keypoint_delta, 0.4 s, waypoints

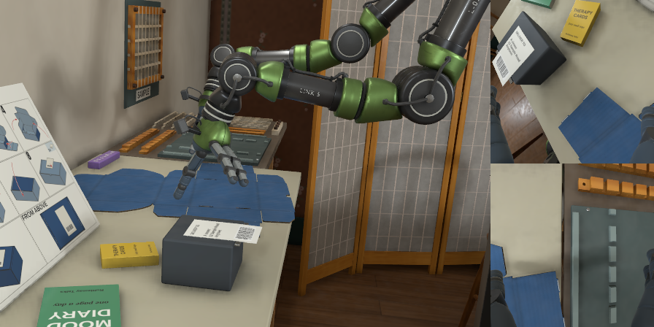R -119 347 1642, -30 93 21, 5 -20 98, 126, tips 0 -103 127, 12 102 129, -12 102 129. L -55 326 1058, -3 87 -49, -58 39 72, 126, tips 0 103 127, 12 -103 129, -12 -103 129. Base. Camera 1209, 1 24 97, 100 -6 0

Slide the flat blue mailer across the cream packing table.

R500504500500501500500501500t500500500i500501499m500501499 L500504500500501500500501500t500500500i500500500m500500500 B500500500
